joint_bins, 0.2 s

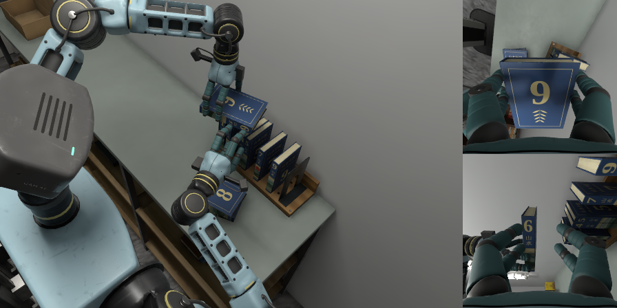R joints 37 28 -68 133 148 69 64, 478 18 1065, 94 34 0, 1 -2 -100, 50, tips 19 -33 131, 19 33 131, -19 33 131, -19 -33 131. L joints 131 19 -125 73 -48 86 61, 530 121 1098, 0 0 -100, 94 34 0, 99, tips 19 57 132, 19 -58 132, -19 -58 133, -19 57 132. Torso joints 674. Base. Camera 34 -370 1748, 47 41 -78, 72 -69 7

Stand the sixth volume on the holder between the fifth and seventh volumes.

132 125 132 129 136 132 123 115 128 128 128 128 128 128 128 128 128 128 128 128 128 128 128 128 128 128 128 194 128 128 128 128 128 128 128 128 128 128 128 128 128 128 128 128
